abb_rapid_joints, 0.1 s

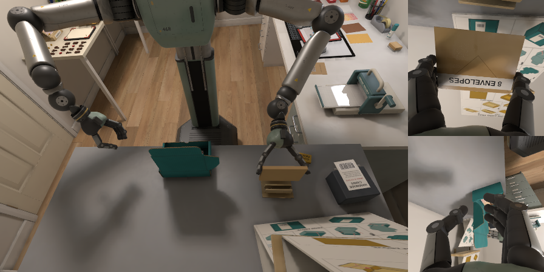R joints 110 62 -120 105 -48 20 -24, 555 -249 1014, 16 48 -86, -95 31 -1, 30, tips 0 -25 145, 23 23 146, 0 23 146, -23 23 146. L joints 72 69 -118 105 35 -32 -9, 666 377 983, 97 -2 -26, 1 100 -2, 126, tips 0 81 142, 23 -77 145, 0 -79 144, -23 -80 143. Torso joints 788. Base. Camera 981 195 1666, -56 -12 -82, -5 99 -11
T_ROB_R: MoveAbsJ [110.1,61.9,-120.4,104.9,-47.8,19.6,-24.3], vmax, fine, tool0;
T_ROB_R: g_MoveTo 30.5;
T_ROB_R: Set_thumb [0.0,-25.0,144.8];
T_ROB_R: Set_index [23.0,22.7,146.3];
T_ROB_R: Set_middle [0.0,23.2,146.4];
T_ROB_R: Set_ring [-23.0,23.0,146.3];
T_ROB_L: MoveAbsJ [72.4,69.4,-117.8,105.3,34.7,-32.5,-9.3], vmax, fine, tool0;
T_ROB_L: g_MoveTo 126.1;
T_ROB_L: Set_thumb [0.0,80.6,141.9];
T_ROB_L: Set_index [23.0,-77.5,144.7];
T_ROB_L: Set_middle [0.0,-78.7,143.8];
T_ROB_L: Set_ring [-23.0,-79.9,143.3];
Set_torso [787.5];
Set_base [0.0,0.0,0.0];

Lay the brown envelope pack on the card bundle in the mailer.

T_ROB_R: g_MoveTo 30.9;
T_ROB_R: Set_thumb [0.0,-25.1,144.8];
T_ROB_R: Set_index [23.0,22.8,146.2];
T_ROB_R: Set_middle [0.0,23.5,146.2];
T_ROB_R: Set_ring [-23.0,22.8,146.3];
T_ROB_L: MoveAbsJ [75.1,69.9,-118.6,110.5,30.6,-37.2,-9.0], vmax, fine, tool0;
T_ROB_L: Set_thumb [0.0,68.0,147.3];
T_ROB_L: Set_index [23.0,-71.8,146.7];
T_ROB_L: Set_middle [0.0,-73.0,146.3];
T_ROB_L: Set_ring [-23.0,-71.7,146.8];
Set_base [0.0,0.1,0.0];
